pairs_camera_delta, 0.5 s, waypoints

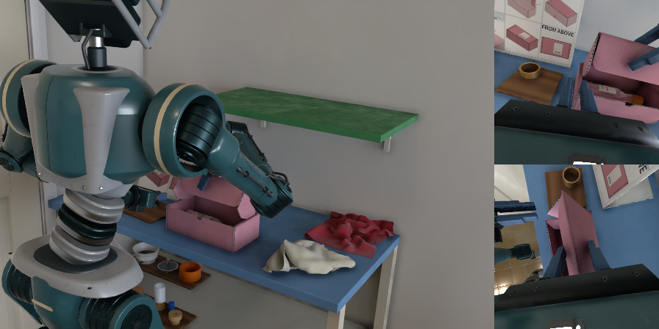R -120 55 1638, -41 68 60, 56 -34 76, 43. L -261 92 1639, 49 4 87, 85 20 -49, 14. Base. Camera 726, 5 -95 -31

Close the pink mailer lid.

R: position x=-5 y=+16 z=-5 rotation rx=+8.0 ry=+2.6 rz=-4.9 grip=-2 | L: position x=+0 y=+0 z=+0
